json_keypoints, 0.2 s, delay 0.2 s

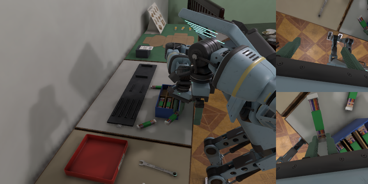R 365 77 93, 12 19 -98, 86 -52 0, 22. L 314 358 330, 0 0 -100, 0 -100 0, 110. Base. Camera 392 938 781, 17 -82 -55, -98 -18 -4
{"right": {"points": [351.6, 54.4, 209.7, 347.4, 88.0, 92.7, 383.5, 66.2, 92.7]}, "left": {"points": [313.7, 357.9, 450.2, 313.9, 292.8, 330.2, 313.7, 422.8, 330.1]}, "base": [0.0, 0.0, 0.000]}

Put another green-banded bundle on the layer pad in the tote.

{"right": {"points": [357.6, -20.8, 246.4, 346.1, 3.0, 127.6, 383.1, -12.6, 127.7]}, "left": {"points": [313.8, 357.5, 450.2, 313.9, 292.4, 330.3, 313.8, 422.4, 330.2]}, "base": [0.0, 0.2, 0.000]}
